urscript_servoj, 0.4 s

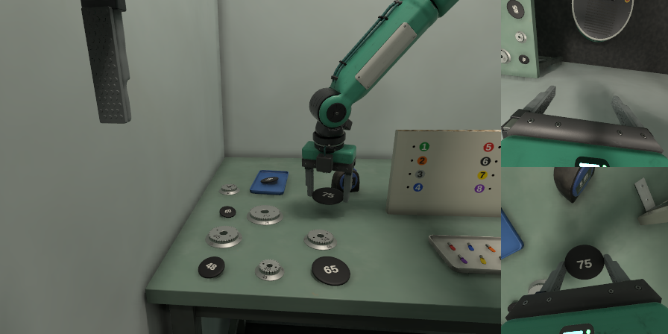R joints 10 109 -58 111 83 -45 -56, 296 -656 51, -5 -15 -99, -95 31 0, 74. L joints 97 8 -82 96 98 -98 89, 494 -84 323, 0 0 -100, 0 100 0, 110. Torso joints 667. Camera 361 69 352, 16 -94 -31, -99 -16 -2
servoj([0.1808, 1.8939, -1.0067, 1.9321, 1.4439, -0.7878, -0.9829]) # right
rq_move(83) # right
servoj([1.6963, 0.1351, -1.4356, 1.6734, 1.7109, -1.7081, 1.5578]) # left
rq_move(0) # left
set_torso([0.667])

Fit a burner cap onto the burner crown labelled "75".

servoj([0.1844, 1.8748, -0.9754, 1.9259, 1.4433, -0.8124, -1.0205]) # right
rq_move(101) # right
